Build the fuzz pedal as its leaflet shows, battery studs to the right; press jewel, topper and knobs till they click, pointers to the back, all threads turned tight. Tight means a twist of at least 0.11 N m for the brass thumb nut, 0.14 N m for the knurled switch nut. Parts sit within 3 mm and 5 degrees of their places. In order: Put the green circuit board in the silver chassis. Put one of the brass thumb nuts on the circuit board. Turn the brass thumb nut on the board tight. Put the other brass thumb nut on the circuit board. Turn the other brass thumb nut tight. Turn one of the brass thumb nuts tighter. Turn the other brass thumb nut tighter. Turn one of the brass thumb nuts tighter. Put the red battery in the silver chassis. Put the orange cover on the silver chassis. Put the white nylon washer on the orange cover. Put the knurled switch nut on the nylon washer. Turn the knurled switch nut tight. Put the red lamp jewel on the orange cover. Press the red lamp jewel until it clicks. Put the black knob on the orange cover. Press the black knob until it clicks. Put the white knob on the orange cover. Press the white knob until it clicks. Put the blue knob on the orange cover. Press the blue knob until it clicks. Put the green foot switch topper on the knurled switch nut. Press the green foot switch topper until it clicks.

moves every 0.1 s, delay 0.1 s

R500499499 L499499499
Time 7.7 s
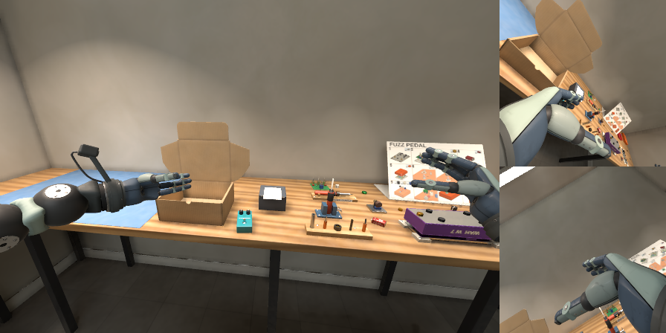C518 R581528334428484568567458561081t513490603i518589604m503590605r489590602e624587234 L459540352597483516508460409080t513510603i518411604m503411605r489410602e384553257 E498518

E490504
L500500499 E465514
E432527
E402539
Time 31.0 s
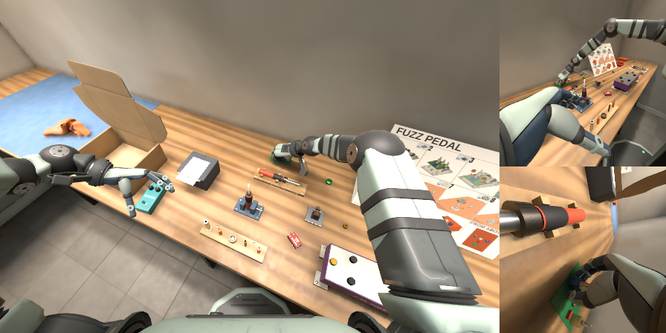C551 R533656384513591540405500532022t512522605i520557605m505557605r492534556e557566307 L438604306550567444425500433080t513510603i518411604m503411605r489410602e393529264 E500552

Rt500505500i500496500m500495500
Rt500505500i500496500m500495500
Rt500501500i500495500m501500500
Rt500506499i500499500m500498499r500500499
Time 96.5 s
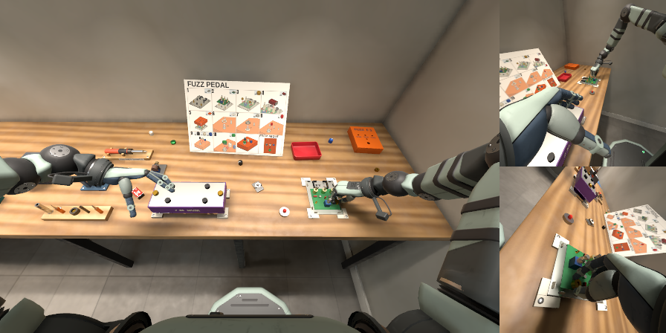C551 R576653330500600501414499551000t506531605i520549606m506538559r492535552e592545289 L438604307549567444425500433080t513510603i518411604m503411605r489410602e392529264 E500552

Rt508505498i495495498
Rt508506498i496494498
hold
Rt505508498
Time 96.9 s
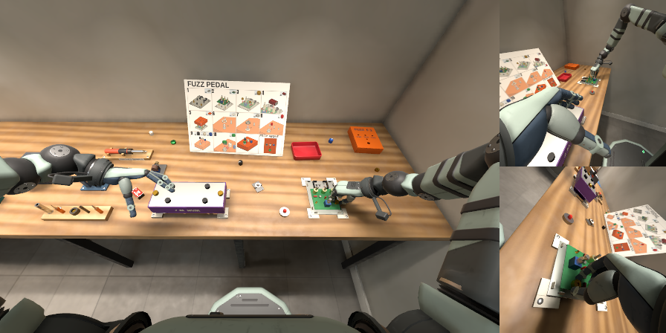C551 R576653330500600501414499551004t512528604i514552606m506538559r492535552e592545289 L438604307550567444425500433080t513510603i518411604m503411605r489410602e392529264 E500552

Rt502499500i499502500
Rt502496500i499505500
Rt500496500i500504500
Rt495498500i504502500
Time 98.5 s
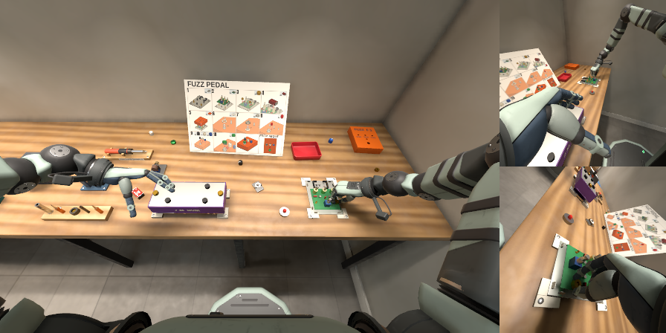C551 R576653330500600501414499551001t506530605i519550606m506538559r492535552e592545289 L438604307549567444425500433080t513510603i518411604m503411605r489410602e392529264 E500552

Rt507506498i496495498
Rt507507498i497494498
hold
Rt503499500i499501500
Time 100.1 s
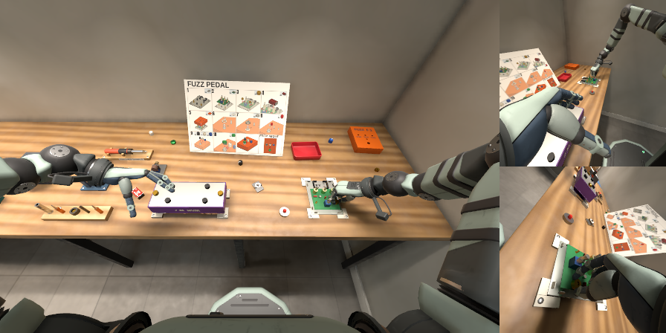C551 R577653330500600501414499551000t505531605i522548605m506538559r492535552e592545289 L438604307549567444425500433080t513510603i518411604m503411605r489410602e392529264 E500552

Rt506505498i496496498
Rt507505498i496496498
Rt508505498i496496498
Rt508506498i496495498
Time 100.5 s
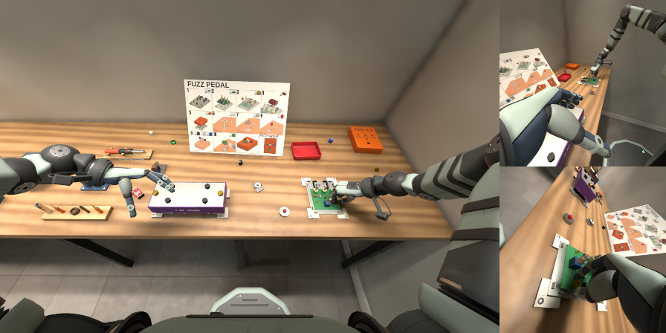C551 R576653330500600501414499551002t507529605i518550606m506538559r492535552e592545289 L438604307549567444425500433080t513510603i518411604m503411605r489410602e392529264 E500552

Rt507507498i496494498
Rt506507498
Rt503500500i499500500
Rt502498500i500502500
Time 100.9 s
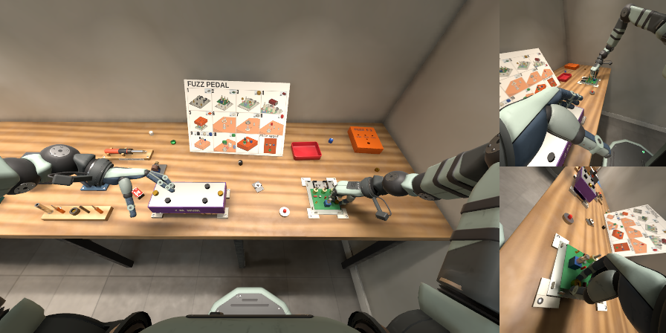C551 R576653330500600501414499551004t513528605i513552606m506538559r492535552e592545289 L438604307550567444425500433080t513510603i518411604m503411605r489410602e392529264 E500552

Rt501496500i499504500
Rt499497499i501503499
Rt494498500i505501500
Rt490502500i510498500
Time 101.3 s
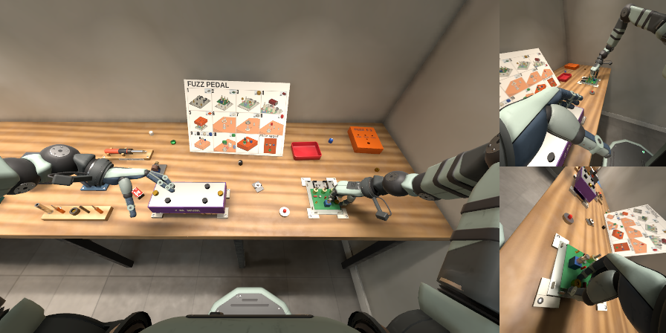C551 R577653330500600501414499551009t513525604i514556605m506538559r492535552e592545289 L438604307549567444425500433080t513510603i518411604m503411605r489410602e392529264 E500552

Rt488505500i510496500
Rt493506500i506495500
Rt499507499i501495499
Rt505508499i497493499
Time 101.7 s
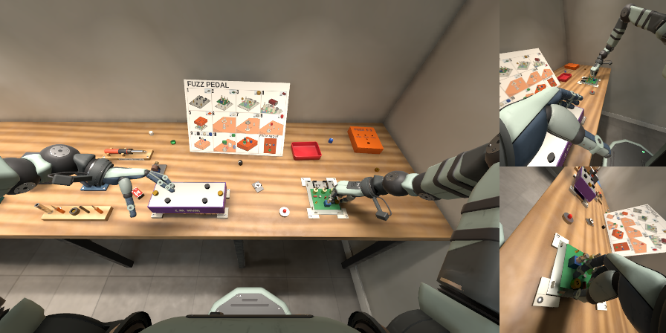C551 R577653330500600501414499551003t502529605i524551605m506538559r492535552e592545288 L438604307549567444425500433080t513510603i518411604m503411605r489410602e392529264 E500552

Rt507508499i496492498
Rt506504500i497495499
Rt506504500
Rt507504499i497496498
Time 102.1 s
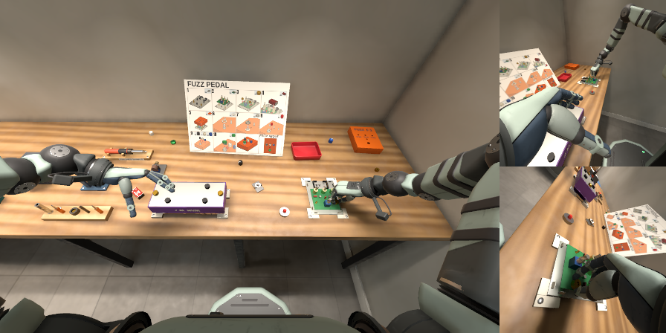C551 R576653330500600501414499551000t505531605i521548605m506538559r492535552e592545289 L438604307549567444425500433080t513510603i518411604m503411605r489410602e392529264 E500552

Rt507504498i496496498
Rt508505498i496496498
Rt508505498i495495498
Rt508506498
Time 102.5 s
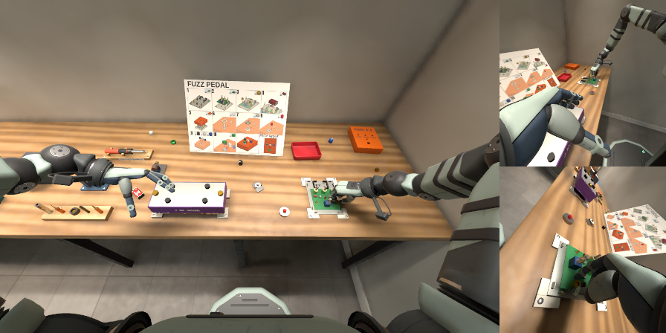C551 R576653330500600501414499551003t509529605i517551606m506538559r492535552e592545289 L438604307549567444425500433080t513510603i518411604m503411605r489410602e392529264 E500552

Rt507507498i497494498
hold
Rt502499500i498501500
Rt502496500i499504500
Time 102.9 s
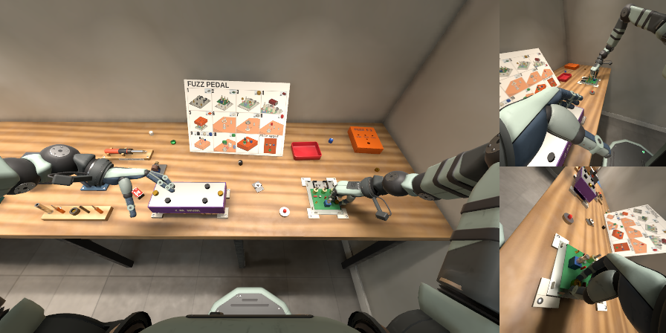C551 R576653330500600501414499551006t513527605i513553606m506538559r492535552e592545289 L438604307550567444425500433080t513510603i518411604m503411605r489410602e392529264 E500552

Rt501496500i500504500
Rt496497500i503503500
Rt491501500i509500500
R500500499t488504500i511496500
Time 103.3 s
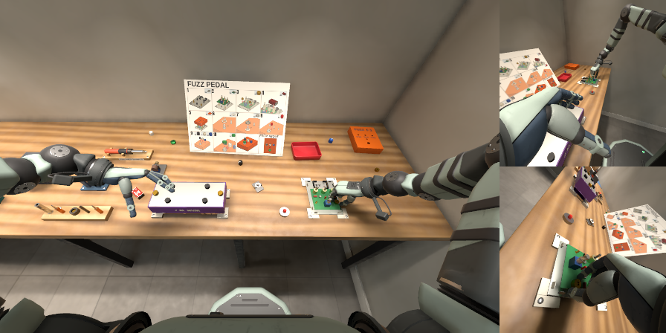C551 R577653330500600501414499551010t510524605i517556606m506538559r492535552e592545289 L438604307549567444425500433080t513510603i518411604m503411605r489410602e392529264 E500552

Rt491506499i508494499
Rt497507499i503494499
Rt503508499i498494499
Rt506508499i496493499
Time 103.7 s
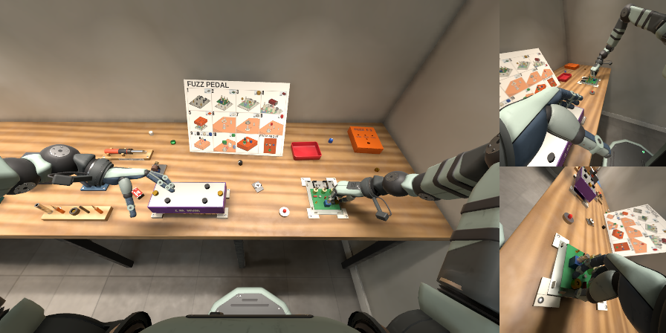C551 R576653330500600501414499551000t503532604i523549605m506538559r492535552e592546289 L438604307549567444425500433080t513510603i518411604m503411605r489410602e392529264 E500552

Rt507505500
Ri497496499
Rt506504499
Rt507504499i497496498
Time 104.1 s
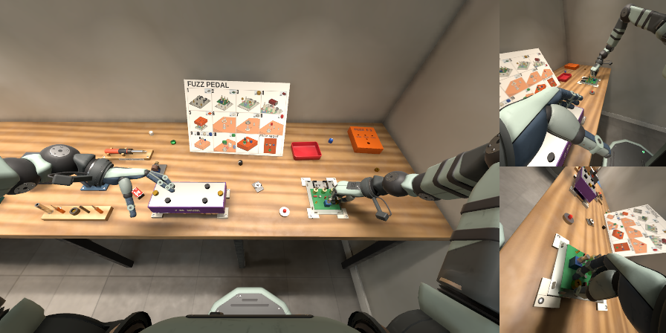C551 R576653330500600501414499551000t505531605i521548605m506538559r492535552e592546289 L438604307549567444425500433080t513510603i518411604m503411605r489410602e392529264 E500552

Rt507505498i496496498
Rt508505498i495496498
Rt508506498i495495498
Rt507507498
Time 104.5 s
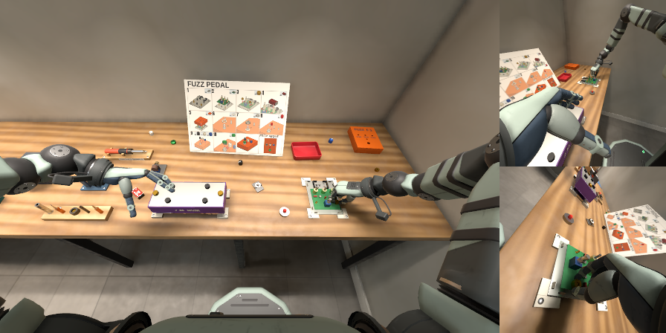C551 R576653330500600501414499551003t510529605i515552606m506538559r492535552e592546289 L438604307549567444425500433080t513510603i518411604m503411605r489410602e392529264 E500552

Rt506507498
Rt503500500i499500500
Rt502497500i499503500
Rt502496500i499504500
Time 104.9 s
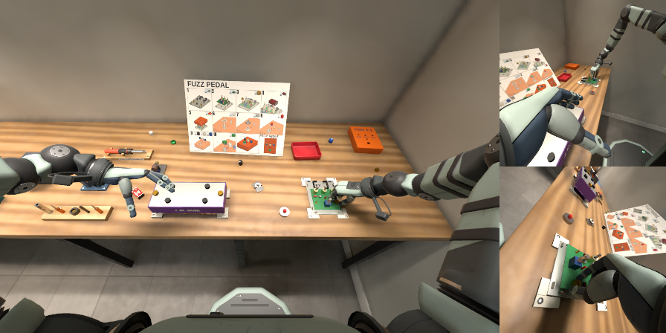C551 R576653330500600501414499551006t514527605i513553606m506538559r492535552e592546289 L438604307550567444425500433080t513510603i518411604m503411605r489410602e392529264 E500552

Rt498497499i501503499
Rt492499500i506501500
Rt488503500i510498500
Rt489505500i510495500
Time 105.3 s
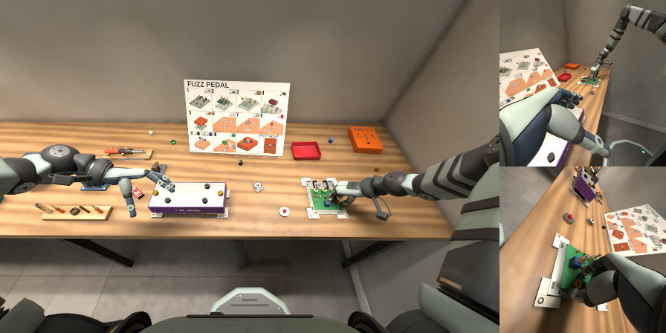C551 R577653330500600501414499551009t507525605i519555606m506538559r492535552e592546289 L438604307549567444425500433080t513510603i518411604m503411605r489410602e392529264 E500552

Rt495506500i506494500
Rt501507499i500494499
Rt506508499i497493499
Rt507508499i496493498
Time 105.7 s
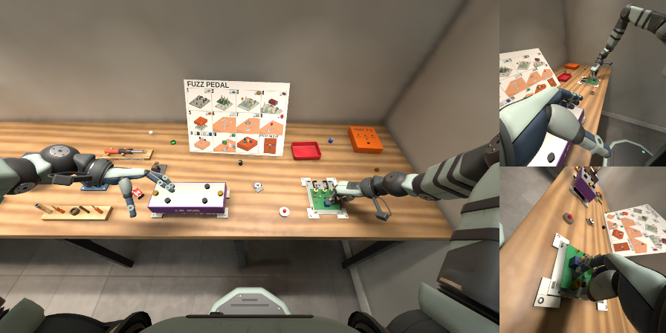C551 R577653330500600501414499551000t504532604i522548605m506538559r492535552e592546289 L438604307549567444425500433080t513510603i518411604m503411605r489410602e392529264 E500552

Rt506504500i497496499
Rt506504499
Rt506504499i496496499
Rt507504498i496496498
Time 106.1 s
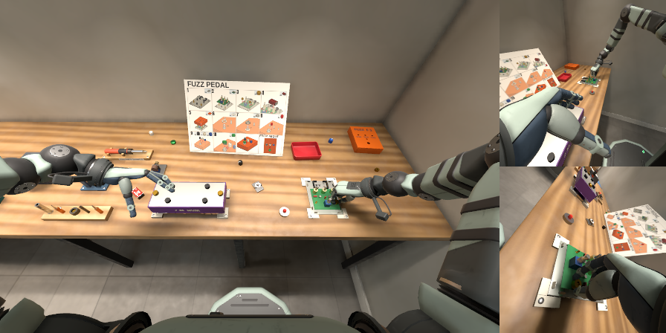C551 R576653330500600501414499551000t505531605i521549606m506538559r492535552e592546289 L438604307549567444425500433080t513510603i518411604m503411605r489410602e392529264 E500552

Rt508505498i496496498
Rt508506498i496495498
Rt507507498i496495498
Rt506507498i497494498
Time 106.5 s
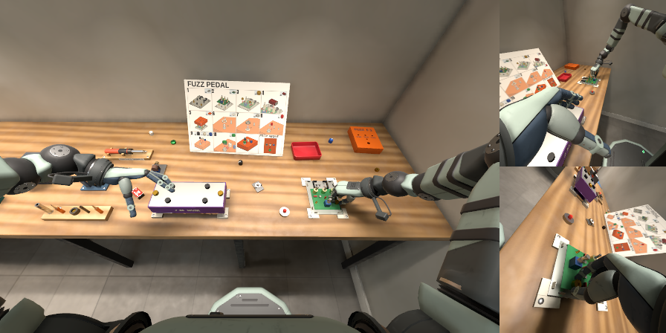C551 R576653330500600501414499551004t511528605i515552606m506538559r492535552e592546289 L438604307549567444425500433080t513510603i518411604m503411605r489410602e392529264 E500552

hold
Rt502498500i499502500
Rt501496500i499504500
Rt500496500i500504500
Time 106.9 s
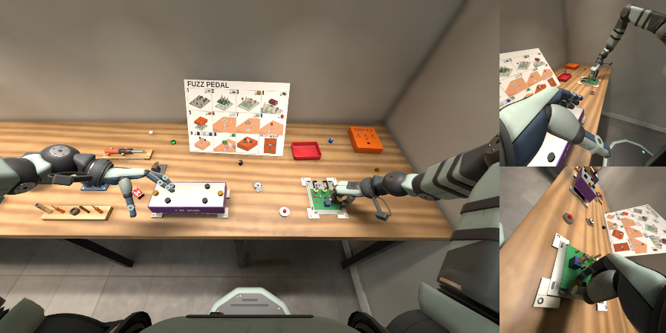C551 R576653330500600501414499551007t514526605i513554606m506538559r492535552e592546289 L438604307550567444425500433080t513510603i518411604m503411605r489410602e392529264 E500552

Rt495498500i504502500
Rt490501500i509499500
Rt488504500i511496500
Rt492506499i507494499
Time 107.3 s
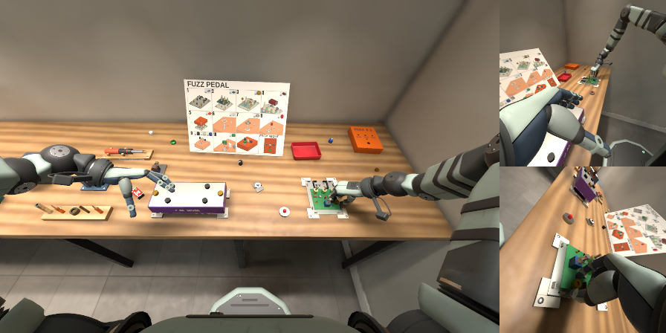C551 R577653330500600501414499551006t503527605i522552606m506538559r492535552e592546289 L438604307549567444425500433080t513510603i518411604m503411605r489410602e392529264 E500552

Rt498507499i502494499
Rt504508499i498494499
Rt507508499i496493498
Rt507505500i497495499
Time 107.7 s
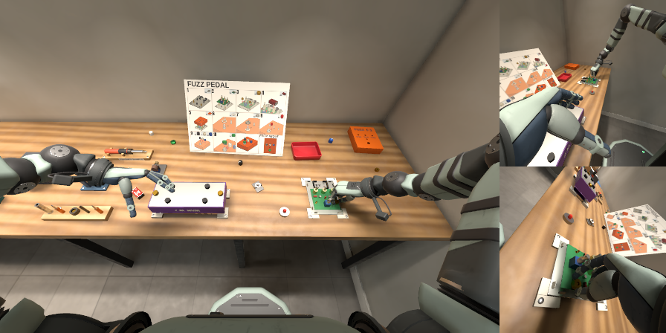C551 R577653330500600501414499551000t504532604i522548605m506538559r492535552e592546289 L438604307549567444425500433080t513510603i518411604m503411605r489410602e392529264 E500552

Ri497496499
Rt506504499i497496499
Rt507504498i496496498
Rt508504498i496496498
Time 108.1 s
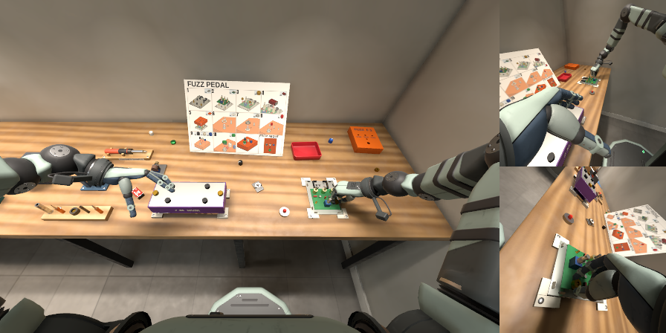C551 R576653330500600501414499551001t506530605i520549606m506538559r492535552e592546289 L438604307549567444425500433080t513510603i518411604m503411605r489410602e392529264 E500552

Rt508505498i496496498
Rt508506498i496495498
Ri497494498
Ri498493498
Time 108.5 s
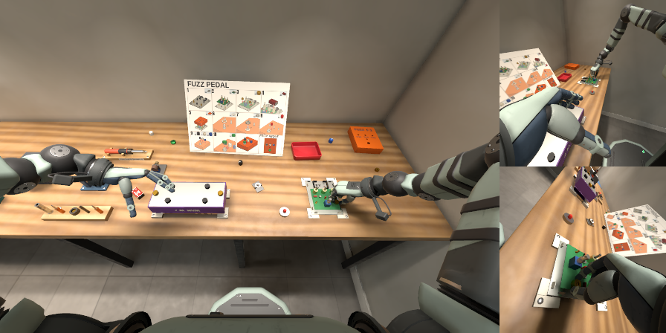C551 R576653330500600501414499551004t512528605i514552606m506538559r492535552e592546289 L438604307549567444425500433080t513510603i518411604m503411605r489410602e392529264 E500552

Rt502500500i498501500
Rt502496500i499504500
hold
Rt498497500i503503500
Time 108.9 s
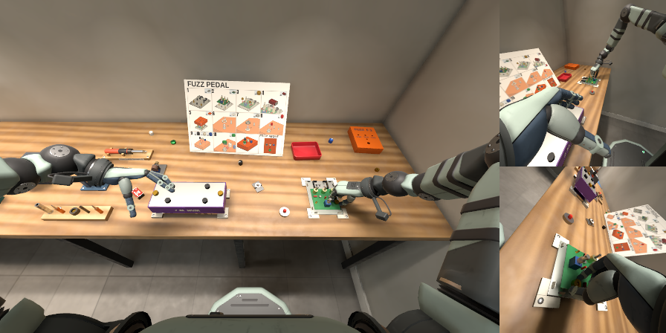C551 R577653330500600501414499551008t514525605i513555606m506538559r492535552e592546289 L438604307550567444425500433080t513510603i518411604m503411605r489410602e392529264 E500552

Rt492500500i507500500
Rt488503500i510497500
Rt489505500i509495500
Rt495506499i504494499
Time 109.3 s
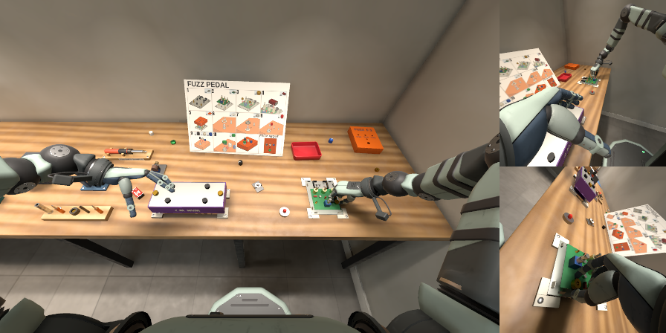C551 R577653330500600501414499551006t503527605i522552606m506538559r492535552e592546289 L438604307549567444425500433080t513510603i518411604m503411605r489410602e392529264 E500552

Rt502508499i499494499
Rt506509499i496493498
Rt507505500
Ri497496499
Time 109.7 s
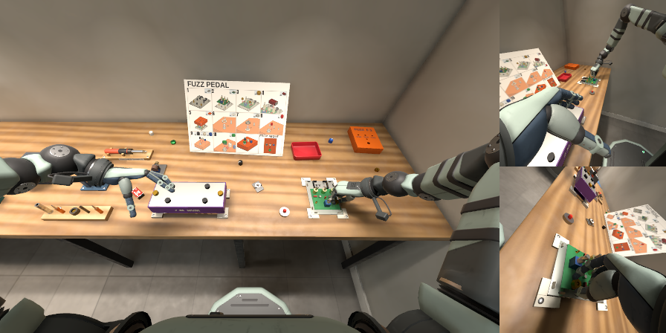C551 R577653330500600501414499551000t504532605i522548605m506538559r492535552e592546289 L438604307549567444425500433080t513510603i518411604m503411605r489410602e392529264 E500552

Rt506504499
Rt507504499i497496499
Rt507504498i496496498
Rt508505498i496496498
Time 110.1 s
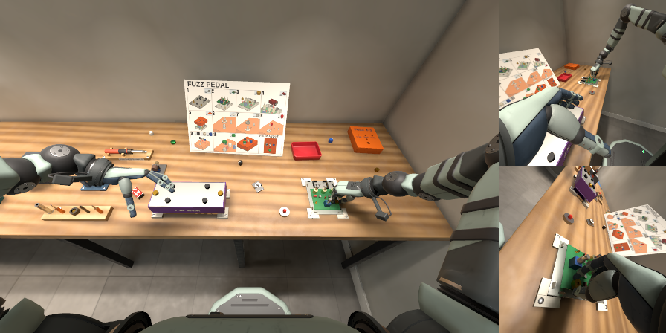C551 R576653330500600501414499551001t507530605i519550606m506538559r492535552e592546289 L438604307549567444425500433080t513510603i518411604m503411605r489410602e392529264 E500552

Rt508506498i496495498
Rt507507498i496494498
Rt506507498
Rt503500500i498500500
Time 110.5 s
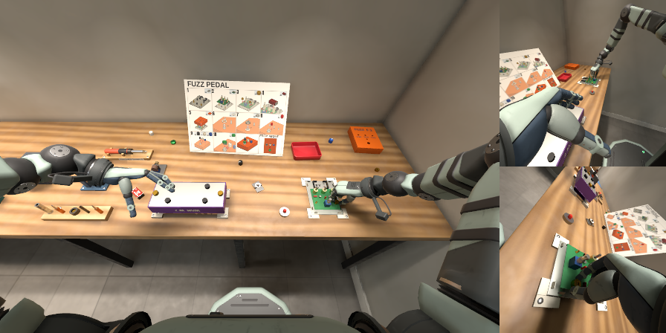C551 R576653330500600501414499551004t512528605i513552606m506538559r492535552e592546289 L438604307549567444425500433080t513510603i518411604m503411605r489410602e392529264 E500552

Rt502498500i499502500
Rt502496500i500504500
Rt499497499i501503499
Rt494498500i506501500
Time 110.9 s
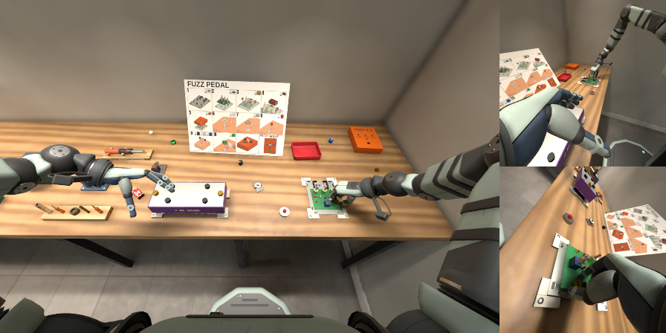C551 R577653330500600501414499551009t514525605i513555605m506538559r492535552e592546289 L438604307549567444425500433080t513510603i518411604m503411605r489410602e392529264 E500552

Rt489502500i509498500
Rt488505500i510495500
Rt493506500i506495500
Rt500507499i501495499
